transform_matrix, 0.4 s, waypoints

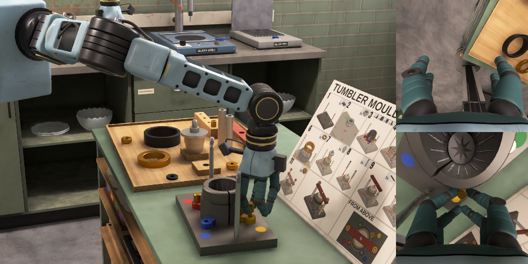R 254 -684 60, 2 1 -100, 96 28 2, 11, tips 19 -13 131, 19 14 131, -19 5 129, -19 -7 129. L 453 114 247, 0 0 -100, 0 -100 0, 112, tips 19 66 131, 19 -66 131, -19 -66 131, -19 66 131. Base. Camera -543 -1362 576, 64 69 -32, 74 -68 1
right matrix: -0.276 0.961 0.022 0.254 0.961 0.276 0.009 -0.684 0.003 0.023 -1.000 0.060; gripper: 0.011; thumb: 0.019 -0.013 0.131; index: 0.019 0.014 0.131; middle: -0.019 0.005 0.129; ring: -0.019 -0.007 0.129
left matrix: 1.000 0.001 -0.002 0.453 0.001 -1.000 0.001 0.114 -0.002 -0.001 -1.000 0.247; gripper: 0.112; thumb: 0.019 0.066 0.131; index: 0.019 -0.066 0.131; middle: -0.019 -0.066 0.131; ring: -0.019 0.066 0.131
base: 0.000 0.000 0.000

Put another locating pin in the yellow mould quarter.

right matrix: -0.277 0.961 0.012 0.254 0.961 0.277 0.003 -0.684 0.000 0.012 -1.000 0.049; gripper: 0.000; thumb: 0.019 -0.006 0.128; index: 0.019 0.003 0.127; middle: -0.019 0.001 0.127; ring: -0.019 -0.002 0.127
left matrix: 1.000 0.001 -0.001 0.453 0.001 -1.000 0.001 0.114 -0.001 -0.001 -1.000 0.247
base: 0.000 0.001 0.000
